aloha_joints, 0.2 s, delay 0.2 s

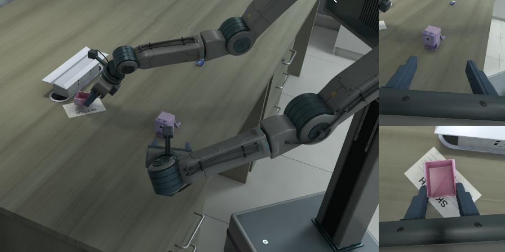R joints 34 8 49 -13 -54 35, 771 -394 41, 47 -31 -83, -55 -84 0, 40. L joints 47 -4 27 61 -104 67, 644 14 146, -40 -85 -34, -91 43 0, 74. Torso joints 851. Camera 1055 957 1013, -35 -71 -61, -93 37 10
[0.818, -0.066, 0.480, 1.072, -1.816, 1.176, 0.67, 0.599, 0.136, 0.854, -0.220, -0.940, 0.614, 0.36, 0.851]

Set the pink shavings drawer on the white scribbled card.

[0.817, -0.066, 0.482, 1.072, -1.817, 1.177, 0.67, 0.618, 0.130, 0.763, -0.239, -0.870, 0.637, 0.32, 0.851]
